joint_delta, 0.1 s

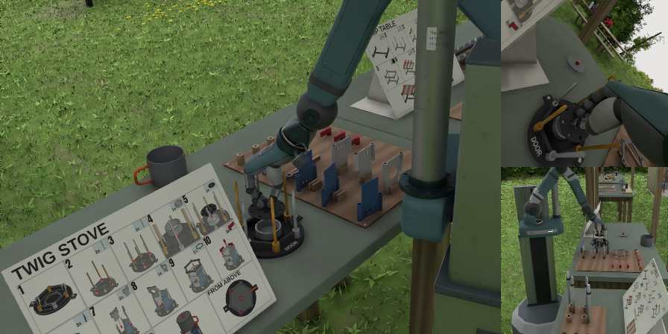R joints -95 32 123 -12 -1, 1 504 85, 1 -1 -100, -10 100 -1, 3, tips 16 38 124, 21 58 125, 5 55 125. Torso joints 655. Base. Camera -887 3 737, 75 45 -49, 46 -88 -10

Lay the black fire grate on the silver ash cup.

R500522500472494497t501507498i499494499m500498499 B500500500
